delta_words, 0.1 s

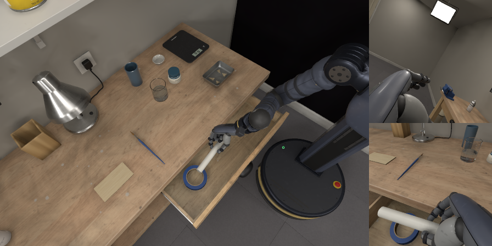R 73 833 328, -28 83 -49, -78 11 62, 8, tips 15 31 124, 15 65 125, 7 45 62, -10 43 55, -22 42 51. L 370 557 -91, -93 23 29, 35 29 89, 96, tips 15 12 123, 21 -106 124, 4 -106 125, -13 -107 122, -28 -104 102. Camera 1029, -6 88 47, 100 7 0

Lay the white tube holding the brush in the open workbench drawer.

R right 32 down 42 away 16 cw 4 tipright 1 close 8t501509498i501490497m500500500r500500500l500500500 L away 1
